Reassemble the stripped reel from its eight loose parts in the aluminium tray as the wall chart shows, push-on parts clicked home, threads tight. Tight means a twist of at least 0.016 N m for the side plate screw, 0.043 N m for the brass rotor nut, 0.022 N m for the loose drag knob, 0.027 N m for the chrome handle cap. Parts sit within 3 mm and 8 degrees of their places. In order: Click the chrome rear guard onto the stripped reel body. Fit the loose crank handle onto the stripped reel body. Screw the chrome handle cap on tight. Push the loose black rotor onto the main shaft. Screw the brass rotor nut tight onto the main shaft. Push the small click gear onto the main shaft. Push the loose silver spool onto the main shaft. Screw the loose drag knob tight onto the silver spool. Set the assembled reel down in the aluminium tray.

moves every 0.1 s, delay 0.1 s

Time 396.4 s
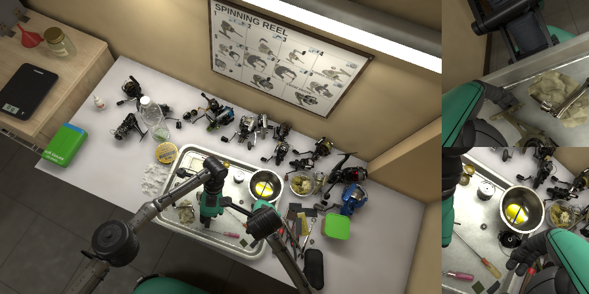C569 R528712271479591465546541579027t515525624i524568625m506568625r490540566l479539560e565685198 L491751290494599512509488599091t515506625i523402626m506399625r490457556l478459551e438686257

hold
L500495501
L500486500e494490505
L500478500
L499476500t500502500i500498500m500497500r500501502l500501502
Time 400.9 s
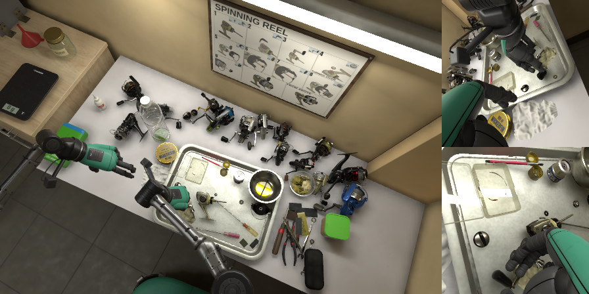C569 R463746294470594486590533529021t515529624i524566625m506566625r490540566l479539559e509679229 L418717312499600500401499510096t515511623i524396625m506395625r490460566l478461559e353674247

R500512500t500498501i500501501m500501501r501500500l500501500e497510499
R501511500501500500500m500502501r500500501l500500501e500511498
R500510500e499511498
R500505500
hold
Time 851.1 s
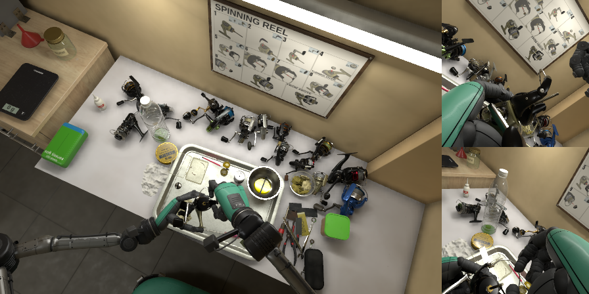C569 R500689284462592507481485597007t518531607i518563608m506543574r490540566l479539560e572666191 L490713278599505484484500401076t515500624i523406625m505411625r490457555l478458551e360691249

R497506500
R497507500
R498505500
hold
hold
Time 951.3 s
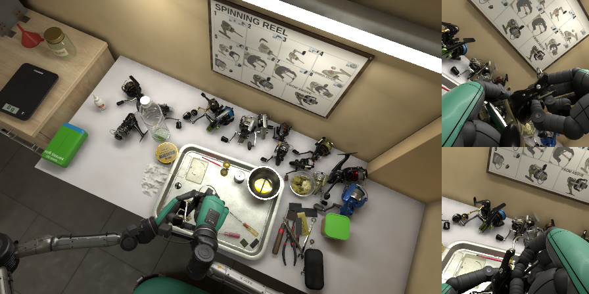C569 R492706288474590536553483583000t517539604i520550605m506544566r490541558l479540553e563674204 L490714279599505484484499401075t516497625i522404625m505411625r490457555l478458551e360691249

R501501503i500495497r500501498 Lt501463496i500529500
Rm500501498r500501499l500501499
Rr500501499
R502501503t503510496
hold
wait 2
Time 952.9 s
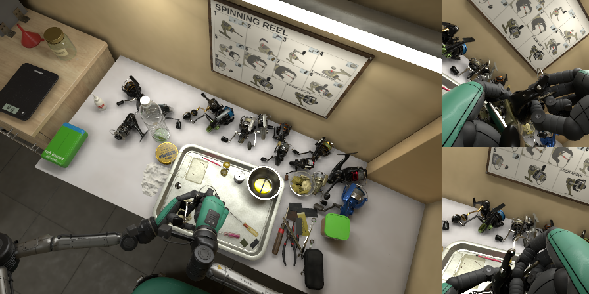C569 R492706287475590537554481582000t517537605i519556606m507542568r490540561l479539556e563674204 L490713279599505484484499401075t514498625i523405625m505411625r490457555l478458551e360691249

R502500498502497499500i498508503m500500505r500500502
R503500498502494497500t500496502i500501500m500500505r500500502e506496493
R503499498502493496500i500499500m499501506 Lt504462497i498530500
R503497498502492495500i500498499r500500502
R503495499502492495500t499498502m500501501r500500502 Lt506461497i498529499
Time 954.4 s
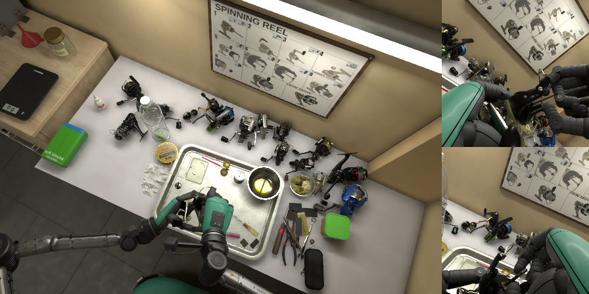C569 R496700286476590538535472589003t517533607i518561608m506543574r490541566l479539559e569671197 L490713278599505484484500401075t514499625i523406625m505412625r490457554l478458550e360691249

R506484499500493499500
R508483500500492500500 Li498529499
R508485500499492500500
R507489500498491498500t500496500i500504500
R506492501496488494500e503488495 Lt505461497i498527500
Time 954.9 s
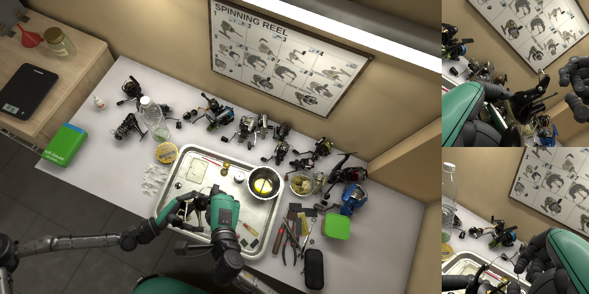C569 R499693286473590533522472594004t517533606i518561608m506543574r490541566l479539559e572668192 L490713278599505484484500401075t515499625i523406625m505412625r490457554l478458550e360691249

R506497502495486492500e501489498 L493498502
R506501504494486491500e499490501 L481496507
R506504504494486491500 L471494511
R505503503494486491500 L467492512
R505505503494486491500 L467493511
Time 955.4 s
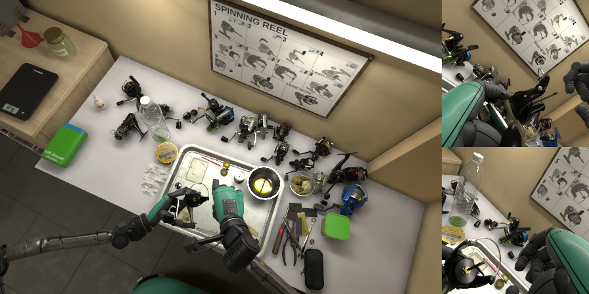C569 R502694287480596518494481598009t517529607i518565608m506543574r490541566l479539559e571663193 L480711282599505484484500401075t515499625i523405625m505412625r490457554l478458550e352688244

R506504504494486491500 L468493512
R506504504494485490500 L468493512
R506504503495485490500 L468493512
R504506504495486491500 L475494509
R503510505494486491500 L487497504
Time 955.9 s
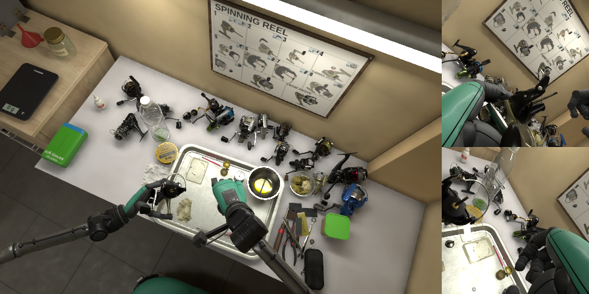C569 R505696288493600505468493594009t517529607i518565608m506543574r490541566l479539559e568662197 L465709288599506484484500401075t515499625i523405625m505412625r490457554l478458550e344680235

R501518508495486492500 L497498501
R500527511498487495500
R497535514500488499500e492514512
R495540516500488500500e490517513
R494543518500487500500e487521515
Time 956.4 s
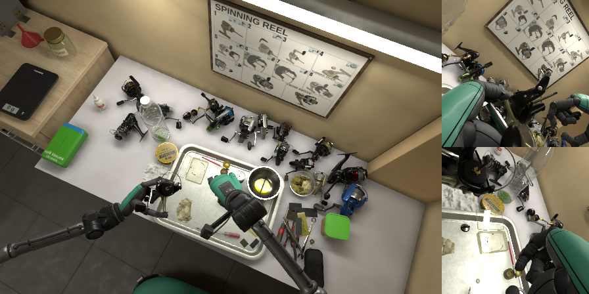C569 R505711294500600499447501585009t517529607i518565608m506543574r490541566l479539559e564667204 L464708288599505484484500401075t515499625i523405625m505412625r490457554l478458550e344680235

R493544518500487500500e485523515
R493544517501488500500e484523514
R494542515501488500500e483523513 Lt503461496i499528499m500509499
R495538512501490501500e485521511
R497535508
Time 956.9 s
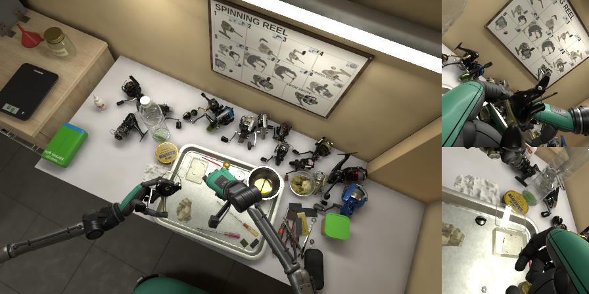C569 R502733302500600499430500572009t517529607i518565608m506543574r490541566l479539559e555678211 L464708288599505484484500401075t515499625i523406625m505412625r490457554l478458550e344680235

R499531504
R500528501
R499526500
R500525500
R500520500
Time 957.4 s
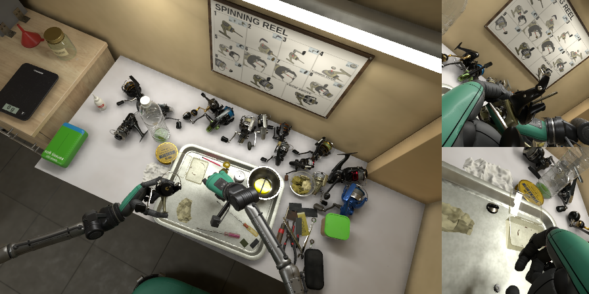C569 R501747303499600500429500571009t517529607i518565608m506543574r490541566l479539559e552686212 L464708288599505484484500401075t515499625i523406625m505412625r490457554l478458550e343680235

R500510500
hold
hold
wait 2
R501506500
R503512500
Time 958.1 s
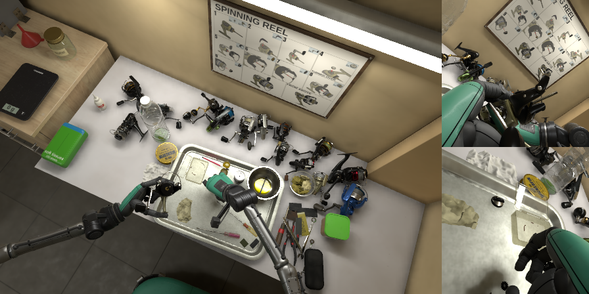C569 R501750303500600500430500571009t517529607i518565608m506543574r490541566l479539559e552687212 L464708288599505484484500401075t515499625i523406625m505412625r490457554l478458550e343680235

R502513499
R501509500
R500507500
R500506500
R500504499
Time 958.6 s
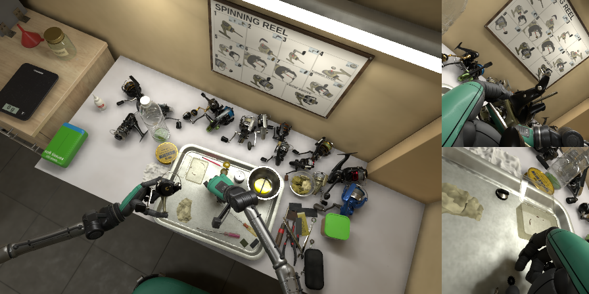C569 R502756303500600500430500571009t517529607i518565608m506543574r490541566l479539559e550690212 L464708288599505484484500401075t515499625i523406625m505412625r490457554l478458550e343680235

hold
hold
Ri499500500
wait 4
R500502500
hold
hold
hold
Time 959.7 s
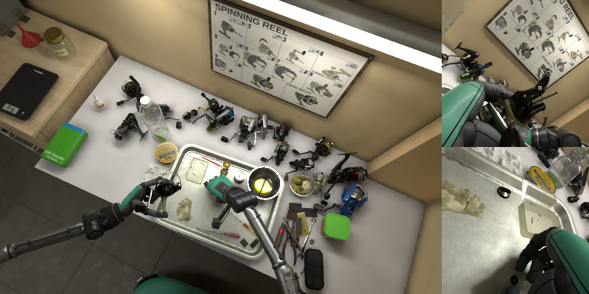C569 R502756303499600500430500571009t517529606i518564607m506543574r490541566l479539559e550690212 L464708288599505484484500401075t515499625i523406625m505412625r490457554l478458550e343680235

R501502499t500505500i500496501
hold
Ri500495501
Rt500502500i500495500
Ri501495500
Rt500501500i501495500
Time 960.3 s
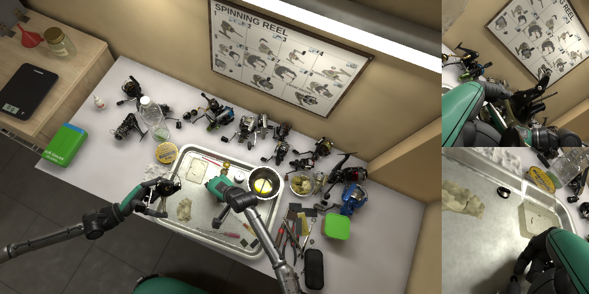C569 R502756303499600500430499571001t517535606i518558607m506543574r490541566l479539559e550690212 L464708288599505484484500401075t515499625i523406625m505412625r490457554l478458550e343680235

Rt500502500i500496501
Rt500503500i500496501
Rt500500499i500499500
Rt501502498i501498498m500500498r500500498l500500498
Rt501503497i501497497m500500497r500500497
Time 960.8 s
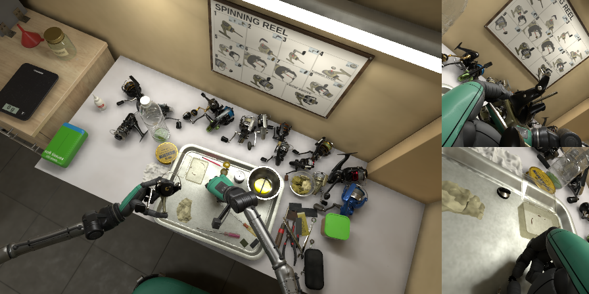C569 R502756303499600500430500571000t517535606i519555607m506543574r490541565l479539559e550690212 L464708288599505484484500401075t515499625i523406625m505412625r490457554l478458550e343680235

Rt500504498i500496499m500500497l501500497
R500502499i500496499m500500497r500500497
Rm500500497r500500497l501501498
Rm500500497l500500498
Rm500500497r500500497l500500498
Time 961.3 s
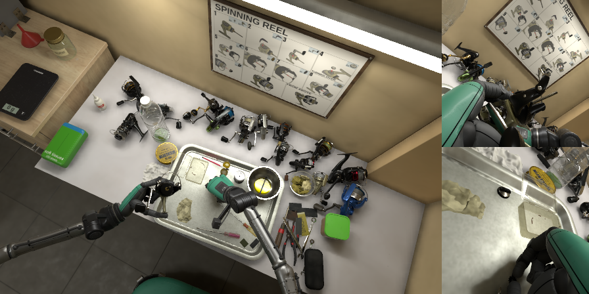C569 R502756303499600500430500571000t517535606i519555607m506544568r491540560l479539555e550690212 L464708288599505484484500401075t515499625i523406625m505412625r490457554l478458550e343680235

hold
Rm500500497r499501498l500501498
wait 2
R501498500m500501499r500501499l500501499e500495501
R501495499 Li498529500m500508500
R500491500
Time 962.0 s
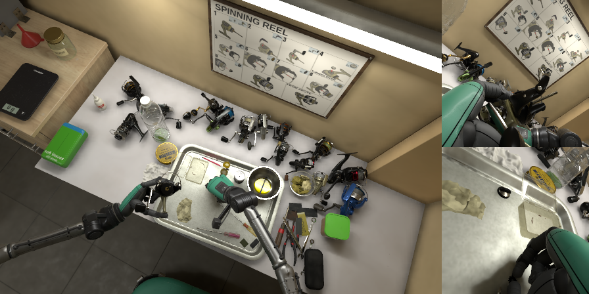C569 R502756303499600500430500571000t517535606i519555608m506544565r490542557l478541552e551689212 L464708288599505484484500401075t515499625i523406625m505412625r490457554l478458550e344680235

R499490499
R500488500 Li498531499
R500489500
R500489500
R499490500 Li498529500
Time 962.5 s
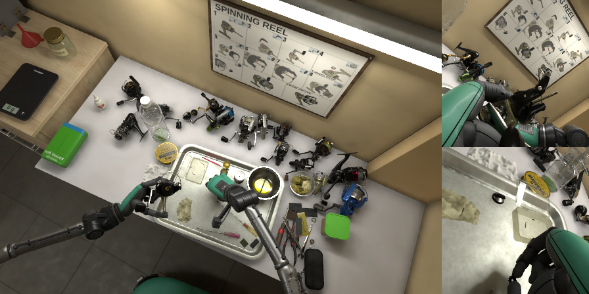C569 R502751303500600500430500571000t517535606i519555608m506545564r490542557l478541552e552687212 L464708288599505484484500401075t515499625i523406625m506412625r490457555l478458550e344680235

R500490500t500503499i500497499
R500490499i500498499m500500502r500500502l500499501
R500493499l501499502 Li498531499
Rm500499503r500500502
hold
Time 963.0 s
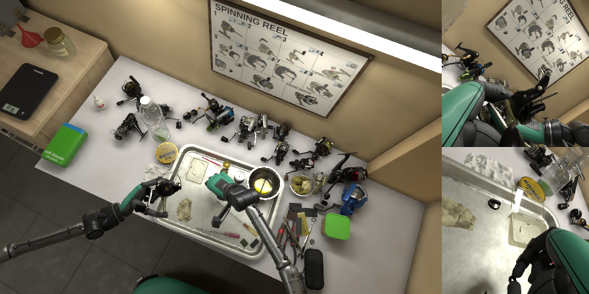C569 R502747303500600500430500571000t517535606i519555608m507544567r490542559l479540554e553686212 L464708288599505484484500401075t515499625i523406625m506412625r490457555l478458550e344680235

Li498528500
hold
R501492499
R504478498 Li498530499
R506466498
R506462496e510480497
R506462494499503500500 Li498528500
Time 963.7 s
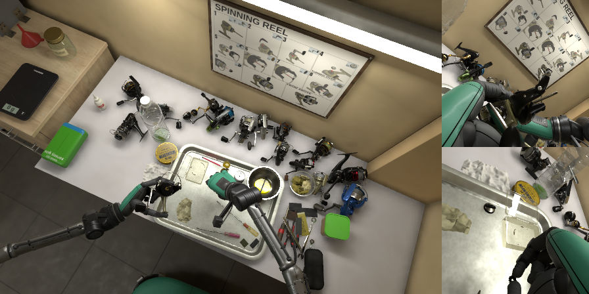C569 R503738302499600500430500571000t517535606i519555608m507543568r490542560l479540554e556681211 L464708288599505484484500401075t515499625i523406625m506412625r490457555l478458550e344680235

R507461492500507499500
R508461490500511500500 L506500497
R508460488500512500500 L518503493i498530499
R508460487499513500500i501496498l500500501 L529505489e514513515
R508460487499512500500i501496497 L533506488
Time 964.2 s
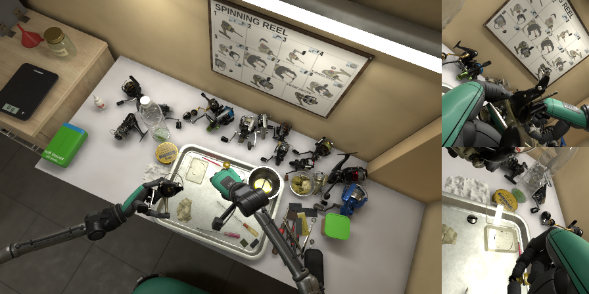C569 R507718298500600500441500581000t517535606i519555608m507543568r490542560l479540554e563671205 L468709286599505484484500401075t515499625i523406625m506412625r490457555l478458550e346683238

R507461488500512500500t500504499i501495497m500501499l500500499 L532505488i498527500
R506464488500512500500m500501498r500500499e508480490 L532506487
R502468489499513502500t501505498r500500498l500501498e506482491 L532505487
R499474490499513506500m500500498e506488491 L532506487i498529500
R496478491499513509500r500501499 L525504490
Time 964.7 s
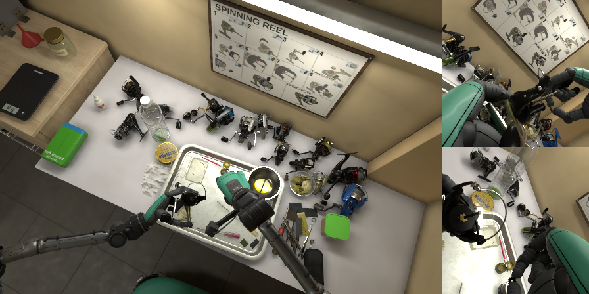C569 R509700292498600500460499592000t517534608i519554607m507544566r490542558l478541553e567662200 L485712280599505484484500401075t515499625i523405625m506412625r490457555l478458550e357690247

R494484491499512510500 L513503495
R492484492500512510500 L503499499t504462497i498530499
R491485492500513511500
R491485491499513511500
R492485491499513511500 Li498528500
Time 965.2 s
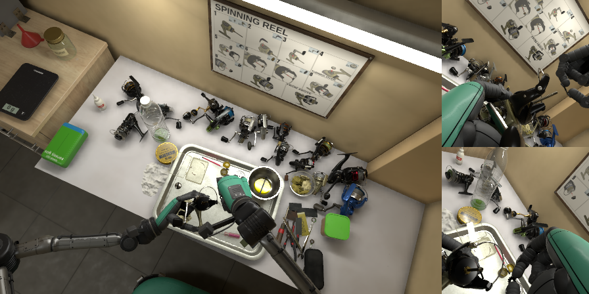C569 R505692288480598502482494598000t517534608i519554607m507544565r490543558l478541552e569661196 L490713278599505484484500401075t515499625i523406625m506412625r490457554l478458550e360692248

R492487492499512510500
R492490493499512510500
R492496494500510508500 Li498530499
R493502497
R493509499
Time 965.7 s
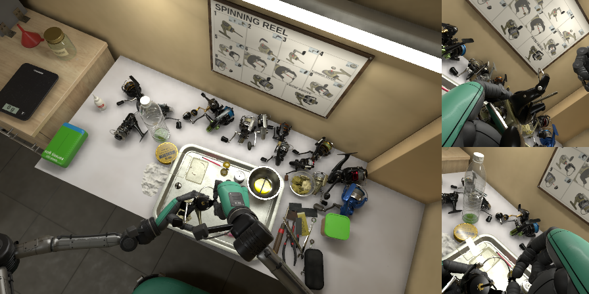C569 R501687285465594507503494600000t517534608i519554607m507544565r490543558l478541552e571661193 L490713278599505484484500401075t515499625i523406625m506412625r490457554l478458550e360692248

R493513500 Li498528500m499509500
R495512500
R497506500
Li498530499
hold
